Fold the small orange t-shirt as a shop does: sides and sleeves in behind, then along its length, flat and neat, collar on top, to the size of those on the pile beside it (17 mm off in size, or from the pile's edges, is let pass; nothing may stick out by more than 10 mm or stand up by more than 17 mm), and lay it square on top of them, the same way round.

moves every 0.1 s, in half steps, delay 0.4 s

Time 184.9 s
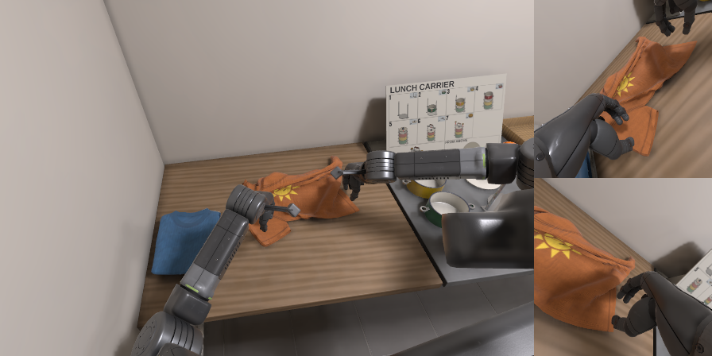C544 R558673416499600501493499600031t515524625i523569626m506569626r490540566l479539560e629599358 L493673388500600501482501402030t515476624i524431625m506430625r490460566l478460560e451644297

hold
hold
hold
hold
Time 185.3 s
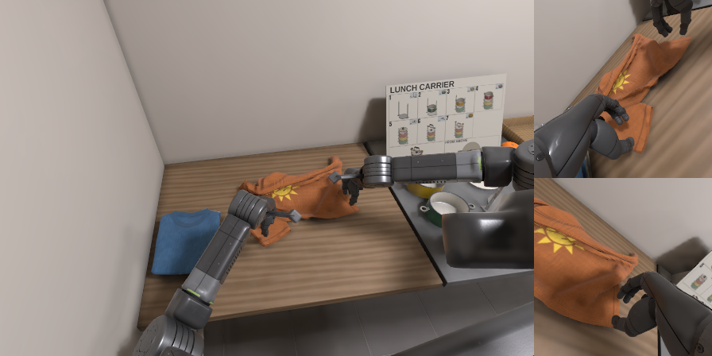C544 R558676414500600499494501600031t515524625i523569626m506569626r490540566l479539560e628600359 L494676387500600500481500402030t515476624i524431625m506430625r490460566l478460560e451645296

hold
L502496499
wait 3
R501504497 L498504497
R501510497e494500501 L498510497
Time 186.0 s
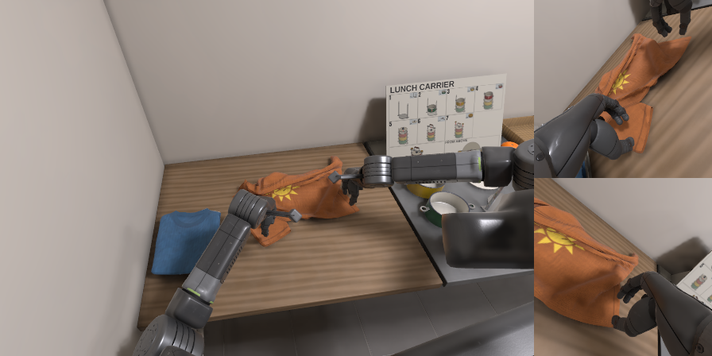C544 R558676414500600499494501600031t515524625i523569626m506569626r490540566l479539560e628600359 L494676387500600500481500402030t515476624i524431625m506430625r490460566l478460560e452645296

R501518497 L496518498
R499520498 L496522498
R502526499 L496528498
R502524499 L496526498
R502520499 L499520498
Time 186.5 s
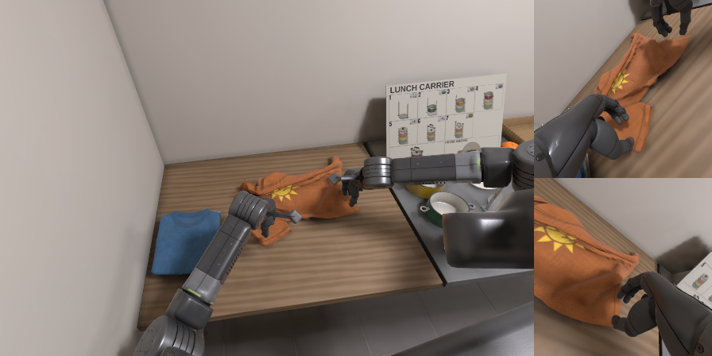C544 R558677414500600499494501600031t515524625i523569626m506569626r490540566l479539560e628601359 L494677387500600500481500402030t515476624i524431625m506430625r490460566l478460560e452645296

R501516497 L499514498
L499508498
hold
hold
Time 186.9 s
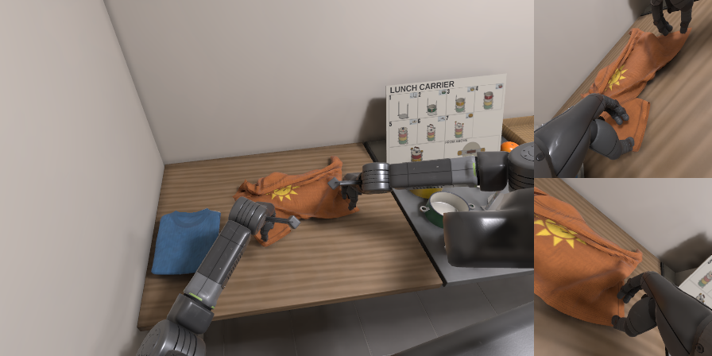C544 R558682414500600499494501600031t515524625i523569626m506569626r490540566l479539560e627603359 L493682387500600500481500402030t515476624i524431625m506430625r490460566l478460560e452646295

L501498497
hold
R501500497 L501500497
R501502497 L499502498
R501504497 L499504498
R500504500 L499504498
R499506498 L501504497
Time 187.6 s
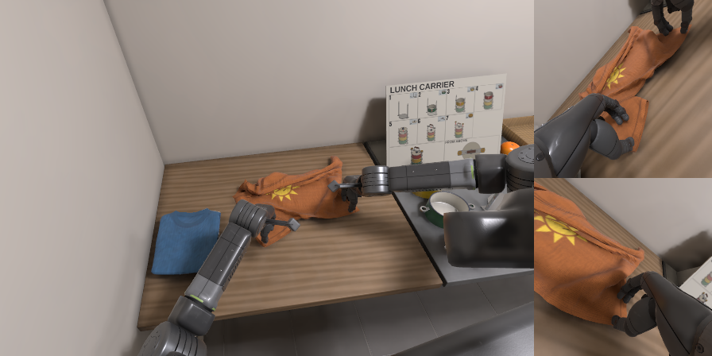C544 R558684414500600499494501600031t515524625i523569626m506569626r490540566l479539560e626604359 L493684387500600500481500402030t515476624i524431625m506430625r490460566l478460560e453647294

R499506498 L501506497
L499508498
R501506497
Rm500502500 Lt500496499i500501500m500501500
